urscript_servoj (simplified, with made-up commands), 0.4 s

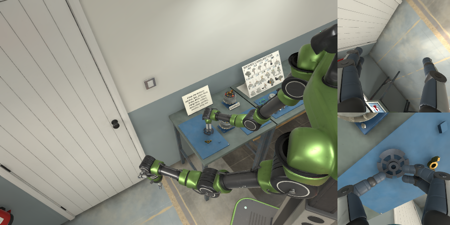R joints 16 19 55 -34 -55 -113, 561 -407 873, -3 6 -100, -38 92 7, 31, tips 0 -25 130, 12 23 131, -12 23 130. L joints 0 37 51 0 -99 0, 727 220 1018, 48 0 -88, -88 0 -48, 126, tips 0 75 145, 12 -74 147, -12 -74 147. Torso joints 833. Base. Camera 211 614 2184, 40 -58 -71, -89 -43 -15
right: servoj([0.2850, 0.3314, 0.9603, -0.6016, -0.9548, -1.9738])
right: rq_move(192)
right: set_thumb([0.000, -0.025, 0.130])
right: set_index([0.012, 0.023, 0.131])
right: set_middle([-0.012, 0.023, 0.130])
left: servoj([-0.0004, 0.6534, 0.8824, -0.0005, -1.7327, 0.0011])
left: rq_move(0)
left: set_thumb([0.000, 0.075, 0.145])
left: set_index([0.012, -0.074, 0.147])
left: set_middle([-0.012, -0.074, 0.147])
set_torso([0.833])
set_base([0.000, 0.000, 0.0000])

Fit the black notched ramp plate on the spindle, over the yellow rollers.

right: servoj([0.2871, 0.3573, 0.8584, -0.6364, -0.8810, -1.9234])
right: set_middle([-0.012, 0.024, 0.131])
left: servoj([-0.0004, 0.6538, 0.8815, -0.0005, -1.7323, 0.0011])
set_base([0.000, 0.000, 0.0003])
